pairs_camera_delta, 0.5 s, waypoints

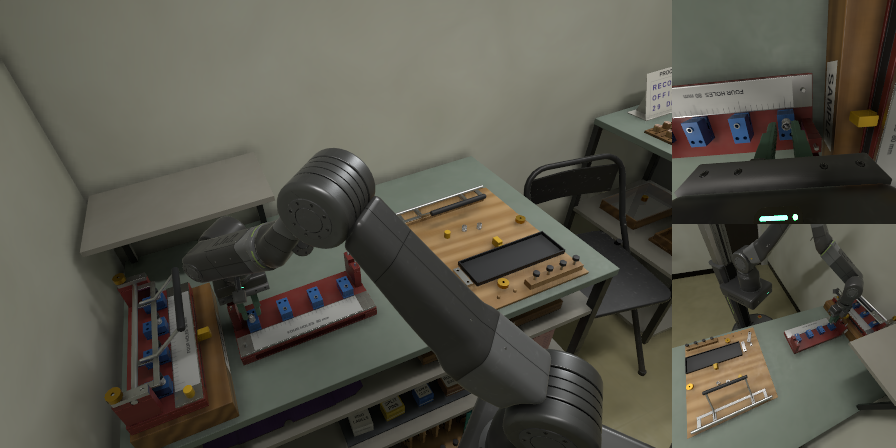R -197 203 987, 10 77 63, -93 30 -22, 20. Base. Camera 851, -10 -77 -63

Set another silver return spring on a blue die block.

position x=+103 y=-50 z=-7 rotation rx=+0.0 ry=-0.3 rz=-0.3 grip=+6 | base forward=+0 left=+0 turn_left=+0.0
